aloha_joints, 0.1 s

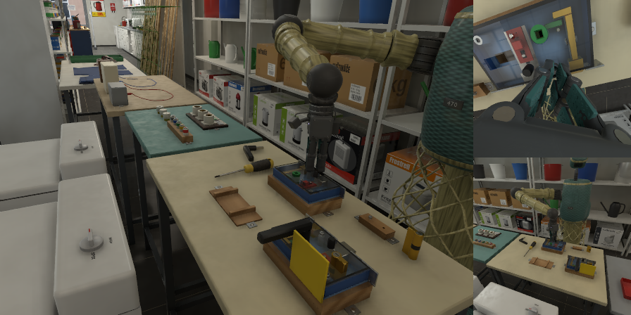R joints 101 33 74 110 96 77 105, 674 -33 79, -1 1 -100, -51 -86 -1, 7. Torso joints 638. Camera 1216 625 452, -38 -83 -40, -91 41 2
[1.754, 0.584, 1.296, 1.917, 1.676, 1.348, 1.832, 0.07, 0.638]

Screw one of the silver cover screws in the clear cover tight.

[1.760, 0.579, 1.289, 1.916, 1.668, 1.333, 2.169, 0.16, 0.639]
